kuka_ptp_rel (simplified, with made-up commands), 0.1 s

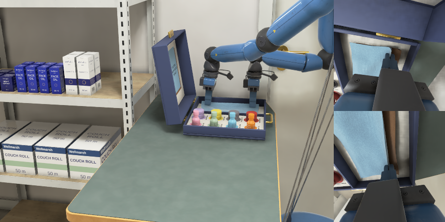R joints -12 -12 113 5 -99 12, 353 -141 39, 1 9 -100, 0 -100 -9, 3. L joints -38 44 34 -3 -74 39, 556 -140 39, 8 0 -100, 0 -100 0, 3. Torso joints 779. Base. Camera 308 1728 661, 22 -92 -33, -97 -22 -2

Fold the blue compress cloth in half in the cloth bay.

R: PTP_REL {A1 0.22, A2 -0.01, A3 -0.08, A4 0.01, A5 0.07, A6 -0.23}
R: GRIP(4.6)
L: PTP_REL {A1 -0.16, A2 0.48, A3 -0.85, A4 -0.02, A5 0.36, A6 0.18}
L: GRIP(5.3)
